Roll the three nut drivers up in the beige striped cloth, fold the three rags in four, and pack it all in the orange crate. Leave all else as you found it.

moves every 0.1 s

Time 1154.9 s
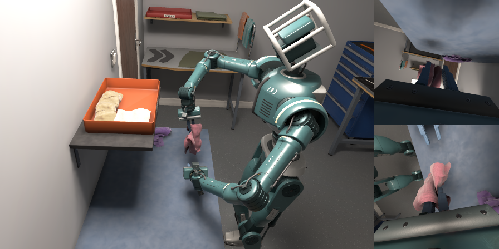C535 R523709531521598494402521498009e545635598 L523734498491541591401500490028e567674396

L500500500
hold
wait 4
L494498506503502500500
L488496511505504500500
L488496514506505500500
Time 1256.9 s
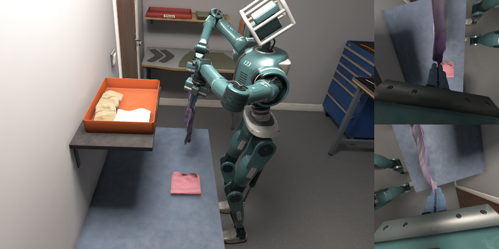C535 R520677600481596480402481502002e552597678 L520670533483598509593519468001e553617457

R498484499508500502500 L502504498501499501500
R499492499504500501500
R499498500 L500501500500500500500
hold
L500500500
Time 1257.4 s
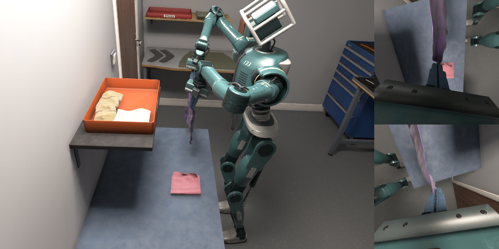C535 R520673600480597488402480501002e552594674 L520672533482598510593520469001e554618456

hold
hold
hold
hold
hold
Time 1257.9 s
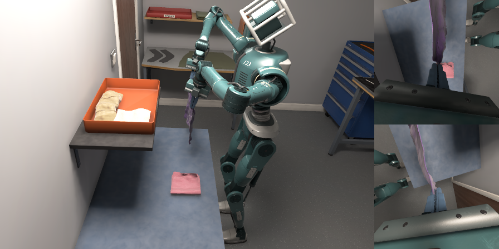C535 R519673600480597488402480501002e552594675 L520672533482598510593520469001e554618456

hold
hold
hold
hold
hold
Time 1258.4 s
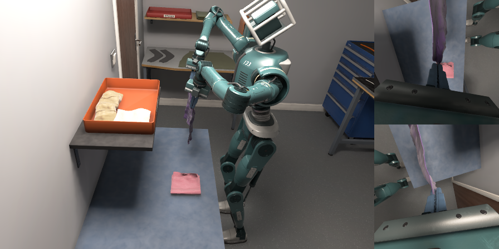C535 R520673600480597488402480501002e552594675 L520672533482598510593520469001e554618456

hold
hold
hold
hold
hold
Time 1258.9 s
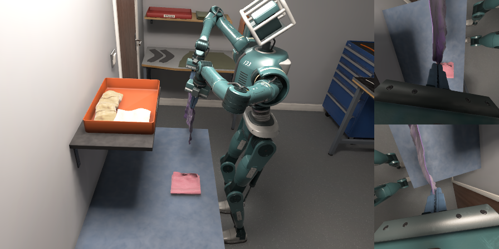C535 R520673600480597488402480501002e552594675 L520672533482598510593520469001e554618456

R504510498500500499500 L504510498500500499500
R507520497500500498500 L507520496
R507524496500499497500 L507524495500500499500
R507523495500499497500 L508523496500500498500
R508523495500500497500 L508523496
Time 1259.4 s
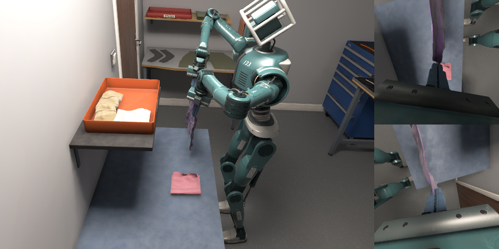C535 R523684598484598488401484501002e547597672 L524682531485598510593517469001e555623454

R507523496500500497500e489506490 L507523496500500499500
R502522497500500499500e489507490 L502523496500500500500
R497522497500500502500e488515494 L497523496500500502500
R494522497e488522498 L494522496
R493522497500500502500e489518498 L494521497500500502500
